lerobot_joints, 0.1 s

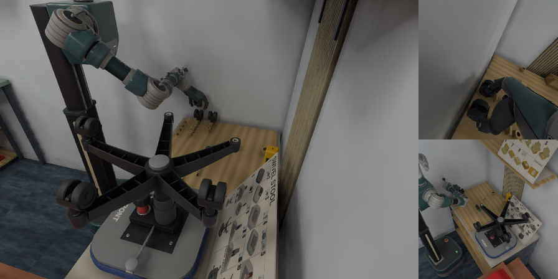R joints 49 -2 -92 84 10 -79 109, 456 232 838, 4 27 -96, 98 -18 -1, 62, tips 15 9 124, 24 85 125, 6 85 126, -10 40 66, -21 39 60. Torso joints 784. Base. Camera 592 -955 1429, -5 82 -57, 100 7 2
{"j1.pos": 48.9, "j2.pos": -2.1, "j3.pos": -92.2, "j4.pos": 83.6, "j5.pos": 9.7, "j6.pos": -79.4, "j7.pos": 109.3, "grip.pos": 64, "thumb_x.pos": 15.3, "thumb_y.pos": 8.6, "thumb_z.pos": 124.1, "index_x.pos": 23.8, "index_y.pos": 85.0, "index_z.pos": 125.3, "middle_x.pos": 6.0, "middle_y.pos": 85.2, "middle_z.pos": 125.8, "ring_x.pos": -10.1, "ring_y.pos": 40.1, "ring_z.pos": 65.6, "little_x.pos": -21.3, "little_y.pos": 39.4, "little_z.pos": 59.5, "t1.pos": 784.3, "forward.pos": 0.0, "left.pos": 0.0, "turn_left.pos": 0.0}

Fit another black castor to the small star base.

{"j1.pos": 48.3, "j2.pos": -2.2, "j3.pos": -92.3, "j4.pos": 82.6, "j5.pos": 9.1, "j6.pos": -78.5, "j7.pos": 109.3, "grip.pos": 64, "thumb_x.pos": 15.4, "thumb_y.pos": 8.6, "thumb_z.pos": 124.0, "index_x.pos": 23.4, "index_y.pos": 85.2, "index_z.pos": 125.6, "middle_x.pos": 6.0, "middle_y.pos": 85.2, "middle_z.pos": 125.9, "ring_x.pos": -10.1, "ring_y.pos": 40.2, "ring_z.pos": 65.8, "little_x.pos": -20.9, "little_y.pos": 39.4, "little_z.pos": 59.5, "t1.pos": 784.5, "forward.pos": 0.1, "left.pos": 0.1, "turn_left.pos": 0.0}
